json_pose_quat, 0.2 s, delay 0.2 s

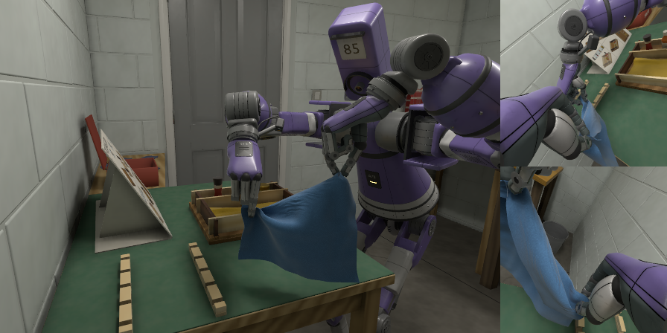R 661 102 167, 0 0 -100, 60 80 -1, 0, tips 15 41 123, 17 54 124, 7 45 63, -10 43 56. L 544 221 257, 0 0 -100, -68 73 0, 0, tips 14 -40 123, 16 -54 124, 7 -45 63, -10 -43 56. Base. Camera 1016 556 395, -60 -77 -23, -79 61 1
{"right": {"position": [0.661, 0.102, 0.167], "rotation": [0.001, -0.314, -0.949, 0.002], "gripper": 0.000, "thumb": [0.015, 0.041, 0.123], "index": [0.017, 0.054, 0.124], "middle": [0.007, 0.045, 0.063], "ring": [-0.010, 0.043, 0.056]}, "left": {"position": [0.544, 0.221, 0.257], "rotation": [0.002, 0.368, -0.930, 0.001], "gripper": 0.000, "thumb": [0.014, -0.040, 0.123], "index": [0.016, -0.054, 0.124], "middle": [0.007, -0.045, 0.063], "ring": [-0.010, -0.043, 0.056]}, "base": [0.000, 0.000, 0.000]}

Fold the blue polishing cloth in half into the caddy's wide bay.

{"right": {"position": [0.658, 0.081, 0.146], "rotation": [0.002, -0.314, -0.950, 0.002], "thumb": [0.018, 0.063, 0.112], "index": [0.021, 0.032, 0.113], "ring": [-0.010, 0.042, 0.056]}, "left": {"position": [0.524, 0.180, 0.222], "rotation": [0.001, 0.362, -0.932, 0.000], "thumb": [0.018, -0.062, 0.113], "index": [0.021, -0.031, 0.113], "ring": [-0.010, -0.042, 0.056]}}
